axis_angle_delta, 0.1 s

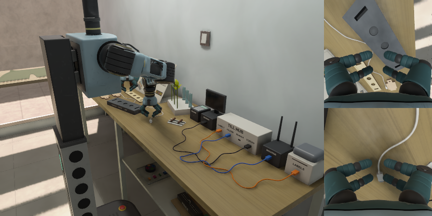R 372 142 15, 0 0 -100, 81 -59 0, 20, tips 19 -18 109, 19 18 109, -19 18 109, -19 -18 109. L 337 389 111, 0 0 -100, -94 35 0, 19, tips 19 18 109, 19 -18 109, -19 -18 109, -19 18 109. Base. Camera -226 -1046 602, 46 81 -37, 87 -50 -2

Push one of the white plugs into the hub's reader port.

right position: 0.1 -0.1 -0.7; rotation: 0.08 -0.01 -1.00 2.3; gripper: 2.0; thumb: 0.0 0.0 0.0; index: 0.0 0.0 0.0; middle: 0.0 0.0 0.0; ring: 0.0 0.0 0.0
left position: 0.0 0.0 0.0; gripper: 1.9; index: 0.0 0.0 0.0; middle: 0.0 0.0 0.0; ring: 0.0 0.0 0.0
